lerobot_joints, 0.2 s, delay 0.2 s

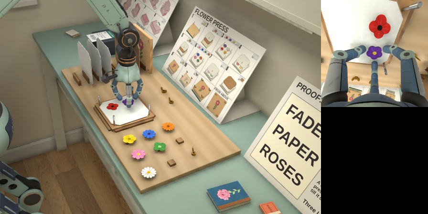R joints 2 36 105 1 32 -80, 476 -19 850, 0 0 -100, 22 98 0, 46, tips 0 -31 147, 27 16 147, -27 16 147. Torso joints 283. Base. Camera 161 -1090 1632, 31 75 -59, 93 -36 3
{"j1.pos": 2.2, "j2.pos": 36.1, "j3.pos": 104.5, "j4.pos": 0.8, "j5.pos": 32.1, "j6.pos": -80.3, "grip.pos": 32, "thumb_x.pos": 0.0, "thumb_y.pos": -31.3, "thumb_z.pos": 147.2, "index_x.pos": 26.8, "index_y.pos": 15.5, "index_z.pos": 147.0, "middle_x.pos": -26.6, "middle_y.pos": 15.6, "middle_z.pos": 146.8, "t1.pos": 283.0, "forward.pos": 0.0, "left.pos": 0.0, "turn_left.pos": 0.0}

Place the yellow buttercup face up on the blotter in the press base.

{"j1.pos": 5.0, "j2.pos": 31.0, "j3.pos": 105.8, "j4.pos": 1.4, "j5.pos": 35.9, "j6.pos": -78.1, "grip.pos": 38, "thumb_x.pos": 0.0, "thumb_y.pos": -35.2, "thumb_z.pos": 147.2, "index_x.pos": 30.9, "index_y.pos": 17.6, "index_z.pos": 147.0, "middle_x.pos": -30.8, "middle_y.pos": 17.7, "middle_z.pos": 146.8, "t1.pos": 283.0, "forward.pos": -0.2, "left.pos": -0.1, "turn_left.pos": 0.0}
